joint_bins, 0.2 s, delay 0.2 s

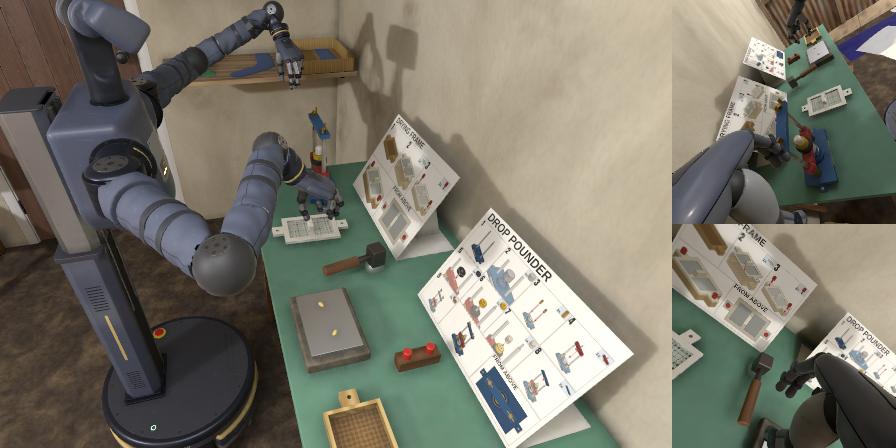R joints 91 60 -82 132 61 -84 72, 472 -199 232, 0 0 -100, 100 0 0, 41, tips 15 19 125, 24 74 125, 6 75 126, -10 41 66, -21 39 59. L joints 89 66 -60 69 113 -100 -58, 519 435 336, 0 1 -100, -34 94 1, 59, tips 15 -10 125, 24 -84 126, 7 -84 125, -10 -40 66, -21 -39 60. Torso joints 686. Base. Camera 279 -995 837, 23 76 -61, 96 -27 2

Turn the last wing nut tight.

done
